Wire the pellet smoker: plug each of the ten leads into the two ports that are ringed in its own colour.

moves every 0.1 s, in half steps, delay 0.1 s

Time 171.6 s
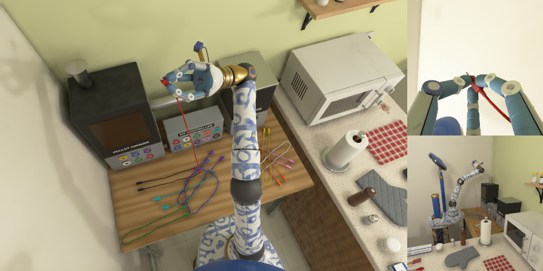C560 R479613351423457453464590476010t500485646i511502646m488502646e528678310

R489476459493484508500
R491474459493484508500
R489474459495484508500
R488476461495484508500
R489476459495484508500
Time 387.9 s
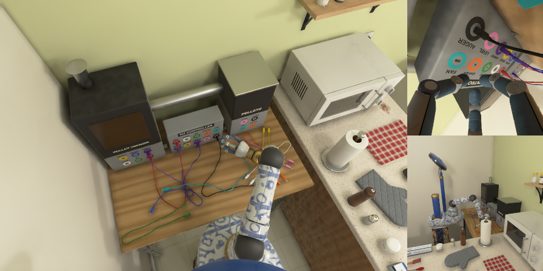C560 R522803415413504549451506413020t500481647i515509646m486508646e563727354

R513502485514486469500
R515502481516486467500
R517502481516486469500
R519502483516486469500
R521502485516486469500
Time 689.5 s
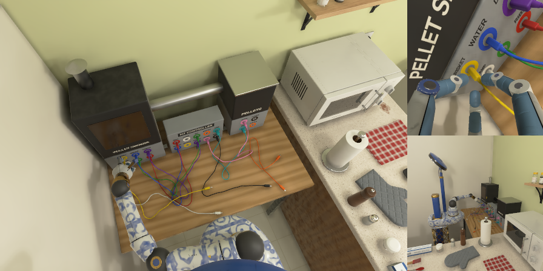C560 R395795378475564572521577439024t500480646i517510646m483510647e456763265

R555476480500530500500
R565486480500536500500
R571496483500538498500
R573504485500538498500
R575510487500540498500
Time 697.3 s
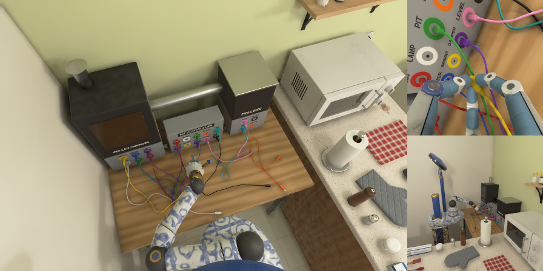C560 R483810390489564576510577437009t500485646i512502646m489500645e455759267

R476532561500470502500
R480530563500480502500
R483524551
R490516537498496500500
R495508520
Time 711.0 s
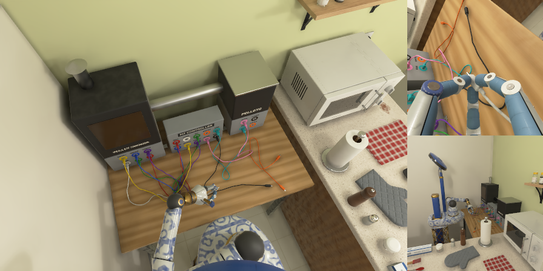C560 R507804349563565543447576463010t500485646i512502646m489502646e463762241

R478478555502462500500
R478480555502460500500
R476482555502460500500
R475484552502462500500
R473486552500462502500
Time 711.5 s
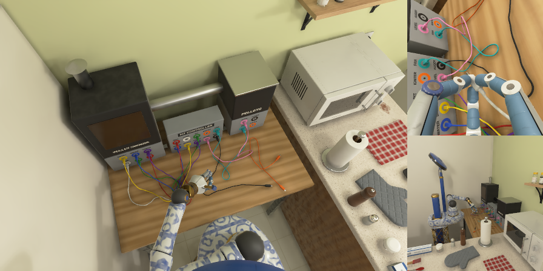C560 R501798364545565562463576447010t500485646i512502646m489502646e461749245

R471490552500460502500e505394550
R471492552502460502500e516380563
R473492548502462502500e516404563
R475494546500464500500e497478546
R471496546500462500500e476548531
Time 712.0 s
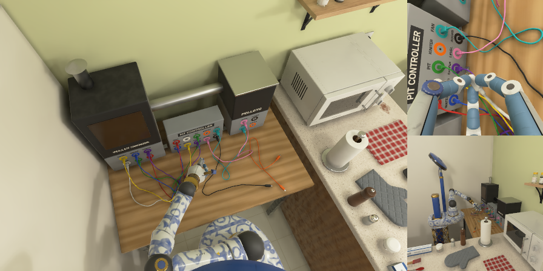C560 R494796378521565573482576438010t500485646i512502646m489502646e463724259

R465500548502460502500
R467502548502460502500
R469506548502460502500
R469510548502460502500
R467516548500460502500
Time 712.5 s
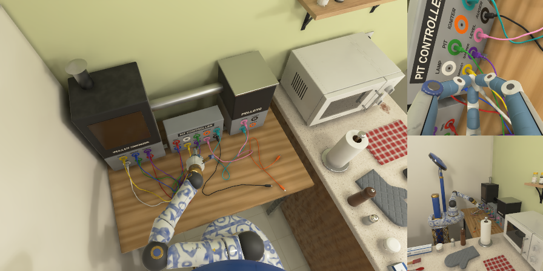C560 R486796391495564576505576436010t500485646i511502646m489502646e457738270

R469520548500466502500
R473520546500472502500e498534566
R477516541500482502500
R484512535
R491508519
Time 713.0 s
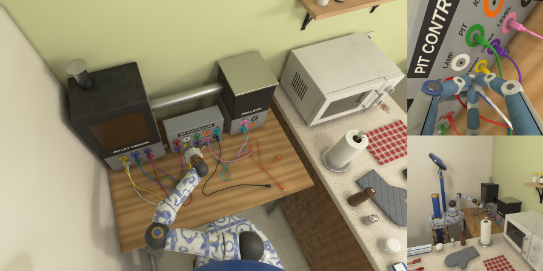C560 R478800403475564573521577439010t500485646i511502646m489502646e455746287

hold
hold
hold
R501498510492498497500
R503494520486496495500
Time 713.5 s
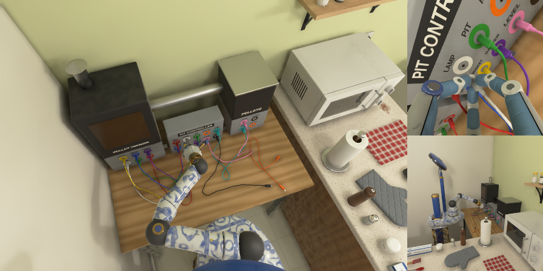C560 R476801406474565572522576439010t500485646i511502646m489502646e455747289

R501494522
R497500514
R493502508
R493504508
R496504506
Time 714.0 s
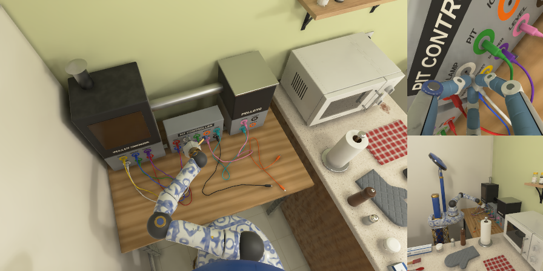C560 R476801410475569568524572435010t500485646i511502646m489502646e457744295

R498502504
R498500504
R499498508
R501498510498494504500
R501500510498488506500
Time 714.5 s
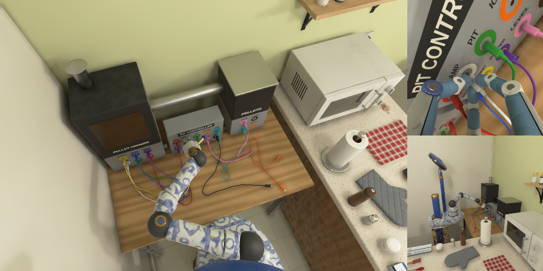C560 R476801411474569568524572435010t500485646i511503646m489503646e457744296

R499500510498490506500
R495500508500498502500
R490502505502512494500
R488502503505522488500
R488500503505518490500e490512465
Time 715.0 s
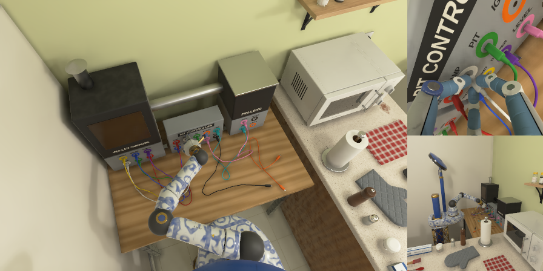C560 R475801411475569568524572435010t500485646i511504646m489504646e458743298

R494502506502506498500e497512492
R501502508498492504500
R505502508497482508500
R501500508500488506500
R498500506502500500500
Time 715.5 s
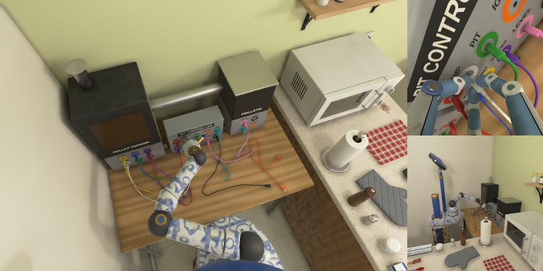C560 R476801412473569567524572435010t500485646i511504646m489504646e457744297

hold
hold
hold
R498502502i492498496m508498496
R498502500i499500500m501500500
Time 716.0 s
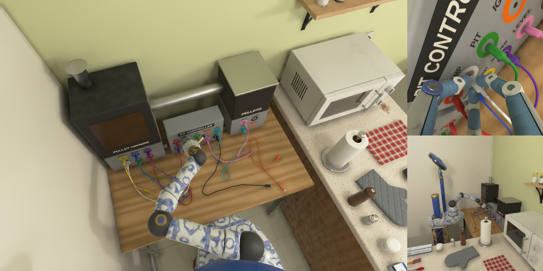C560 R475800412475569568524572435010t500485646i511504646m488504646e457744297

Rt500499500i501500500m499501500
R500500500t500498500i501501500m499501500
R503500490504502502500t500497500i501501500m499501500
R505498478508502503500t500496500i502502500m498501500
R506496474508502503500t500499500m498502500
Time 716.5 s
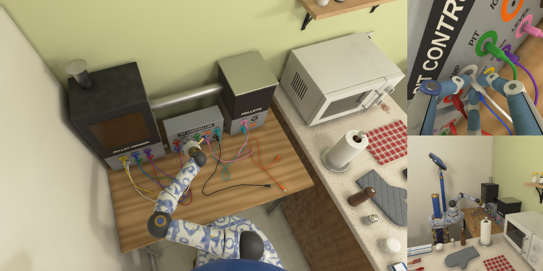C560 R475801410475567569523574437016t500482646i513505647m486505647e457744295

R505494480506502502500
R505496490i502502500m498502500
Ri502502500m499502500
R500500500i501502500
Rm500502500
Rt500502500i497499500m503499500
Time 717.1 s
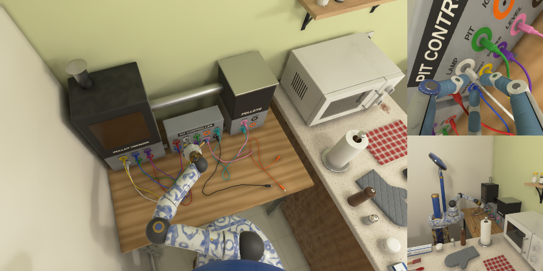C560 R476800407475565572521576439021t500482646i516509647m484509647e456745290

Rt500505500i495498500m505498500
R500500500
Rt500505500i495498500m505498500
Rt500505500i495497500m505497500
Rt500505500i495497500m505497500
R500500500t500505500i495497500m505497500
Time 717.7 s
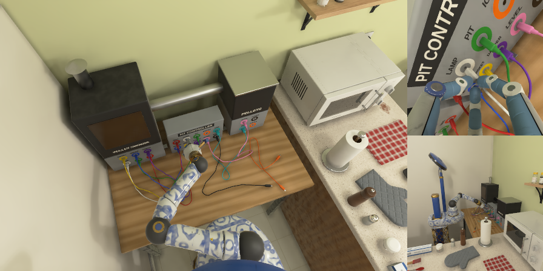C560 R476800407475565572522576439007t500489647i510506647m490506647e456745290

Rt500505500i495497499m505497499
Rt500502500i498499499m502499499
Rt500504497i493496496m507496496
Rt500504497
Rt500504498
hold
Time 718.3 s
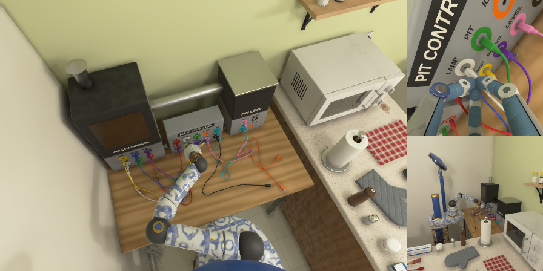C560 R476800407475565572522576439000t500492647i507504647m493504647e456745290

R500500502
R498500504
R498500506
R497498508
R497498510
R495498512
R493498514
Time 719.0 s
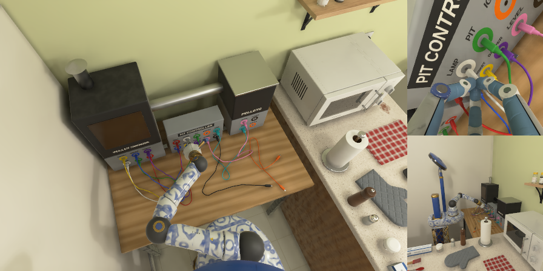C560 R476800408475565572522576439000t500493646i506506648m493505648e456745291

R493496518
R495498520
R495500520t500509495i485486489m517488489
Rt500525482i466475467m536476466
Rt500535467i456469440m546470439
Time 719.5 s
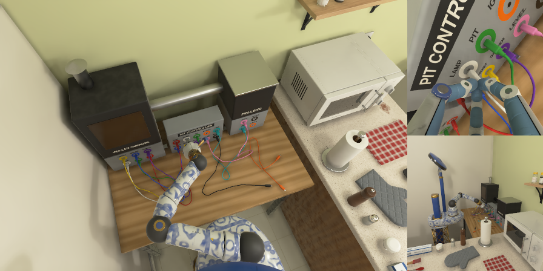C560 R476799408475565571522576438001t500497645i506509648m492508648e456744292

Rt500529473i458470446m545471445
Rt500521481i461473456m541474455
R495502518t500516487i466475466m537478465
Rt500529472i457469439m546472438
Rt500530469i456469434m547472433
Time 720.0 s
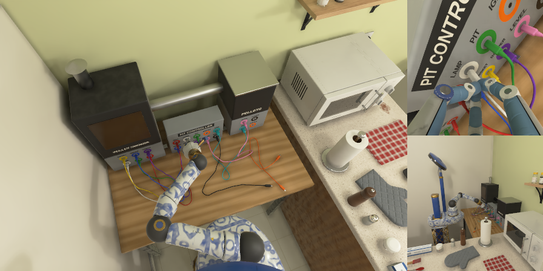C560 R476799409475566571522576438000t500503641i505509647m492506648e456744293

R495504518
R497504518m547472434
Rt500529470
hold
Ri456469435
hold
hold
R497504520
hold
R497506522
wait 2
R501502508t500528472i456469437m547472436e498514498
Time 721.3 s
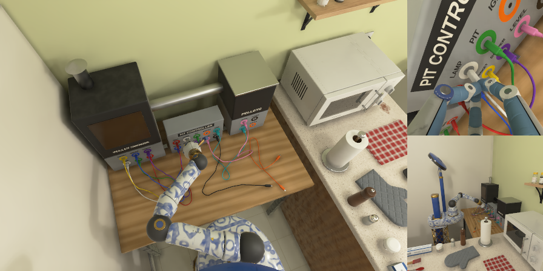C560 R476799409474566571522575438000t500503641i505509647m492506648e456744293

R504498498t500518484i464475459m539477458
R504498496t500496499i489490488m514492488
Rt500481505i509502499m494504499
R502502498t500481506i512503500m492506500
R500506496i511503501
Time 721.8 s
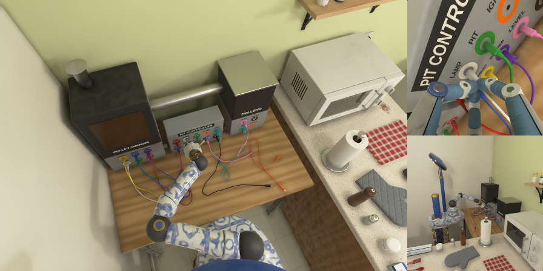C560 R477798409474565572522576439004t500491643i508507645m490505646e456745292

R498506496t500494502i506502501
R498504496m498501500
hold
R500502500
hold
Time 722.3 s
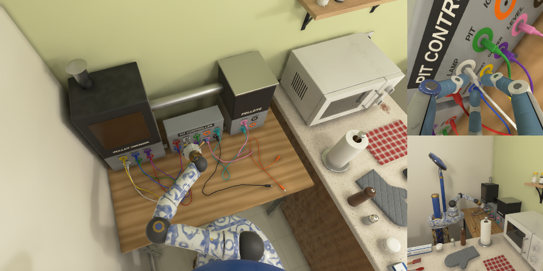C560 R476800408475565572522576439022t500481647i516510646m484509647e456746291

R500500500
R500496498t500499500i501500500m499501500
R505488492
R513476483
R532468476500508500500
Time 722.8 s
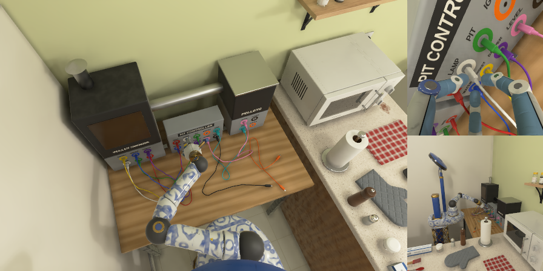C560 R477798406474565572521576439023t500480647i517510646m483510647e456745290

R554466473500516500500
R576474475500522500500e501482486
R591484480500526500500e500494498
R599496484500528500500
R601504487500528500500
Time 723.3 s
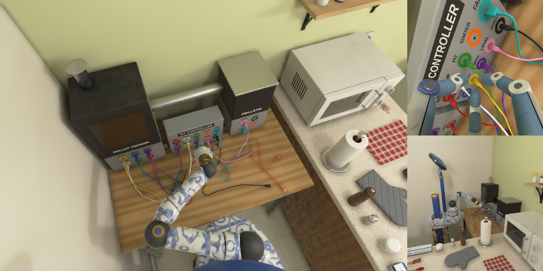C560 R495792400487564576510577437024t500480647i517510646m483510647e456740287

R603510489500528498500
R603514491500528498500
R603516491500528500500e505518544
R601516491500526500500
R601518491500526500500
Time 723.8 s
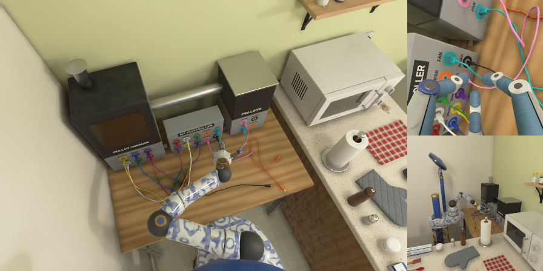C560 R523795397506564577494577436024t500480647i517510646m483510647e457742296

R601520491498526500500
R601522491498526498500e516522559
R601522491500526498500e520530561
R599524490500526500500e524528564
R599526488500526500500
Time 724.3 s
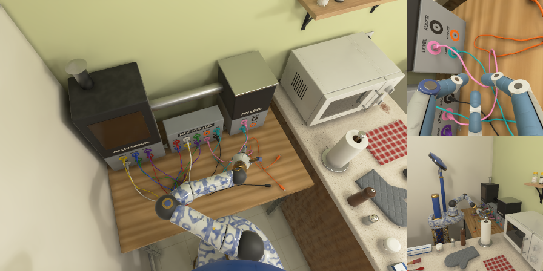C560 R550801394524564573480577439024t500480647i517510646m483510647e462747312

R601526491500526500500
R599528490500528500500
R597532490500528498500
R595534490500528498500e542532557
R582536495500526500500
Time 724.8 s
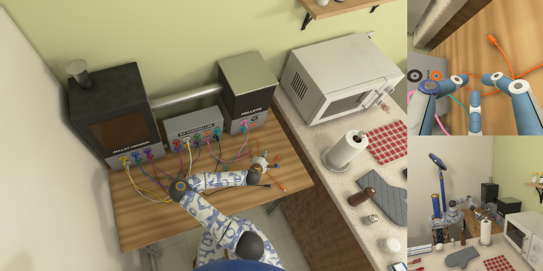C560 R577809391541564565465577446024t500480647i517510646m483510647e472753330

R568536498500524500500
R548534501500516500500
R528528504
R512516505
hold
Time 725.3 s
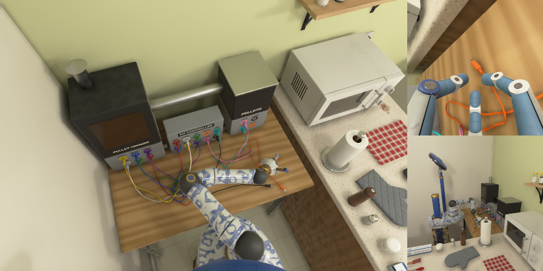C560 R591817391549564558458577451024t500480647i517510646m483510647e482760340

R500500500
hold
R502500502
R507502510
R517504519e513508513
R524508528498502500500e521512517
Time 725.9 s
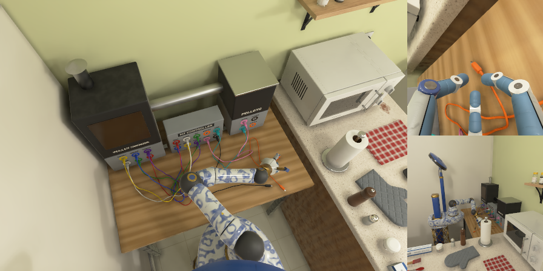C560 R592818393550564558458577451024t500480647i517510646m483510647e483761341

R526514530e523512520
R522520528500502500500e523512518
R519524521e523514516
R515528515e519520511
R511530511e510526505
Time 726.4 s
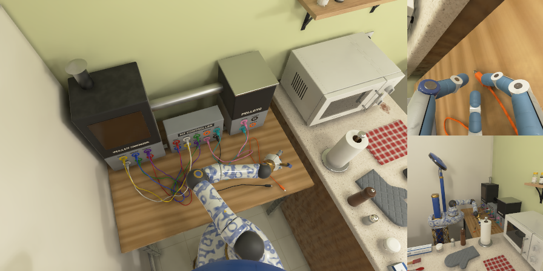C560 R598823400550565557457576451024t500480647i517510646m483510647e489764346

R506526506
R502522502
R500512500
R500508500i500502501
hold
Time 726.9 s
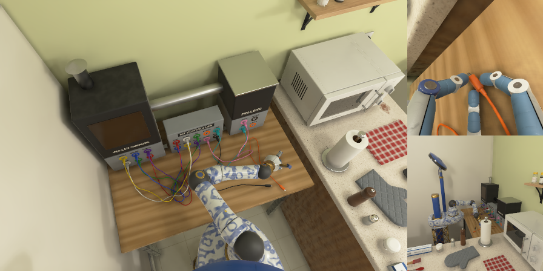C560 R599827401551564558457577452022t500480647i517507646m483507646e491769347

Ri500504501m500504501
Ri501505502m500505502
Rt500504499i487496498m513495498
Ri478491491m522491491
Rt500504500i481492492m519493492
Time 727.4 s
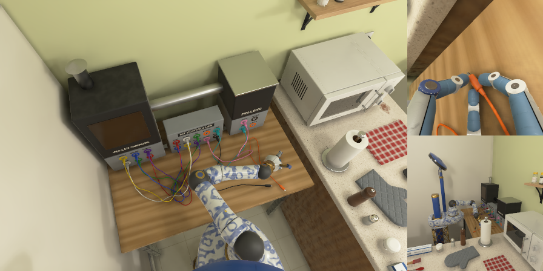C560 R599828401550564557457576452016t500482647i514504646m486504646e491769347

Ri482497492m518497492
Rt500504500m518499492
Rt500505499
Rt500506498
Rt500506497
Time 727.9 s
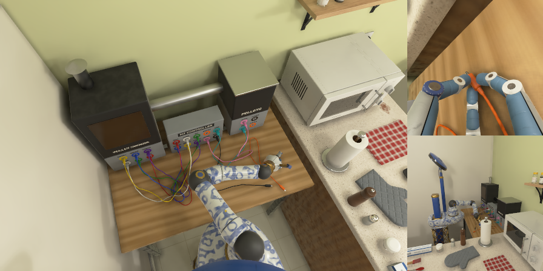C560 R600828401551564557457577452013t500484647i513503647m486502646e491769347

Rt500506497
hold
hold
R500498500t500494502m514501494
R500484502t500490503
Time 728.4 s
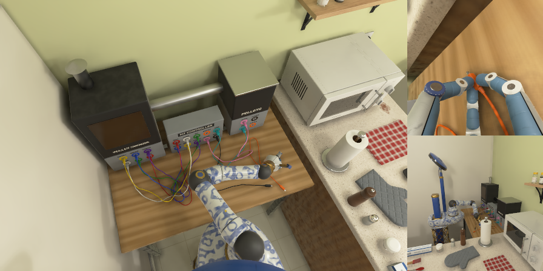C560 R600828401551564557457576452007t500489645i512503646m489501645e491769347

R498466504
R495448510500490500500t500499500i483495491
R491436519500480500500t500503499
R486442527500470500500t500504499
R480452533500464500500
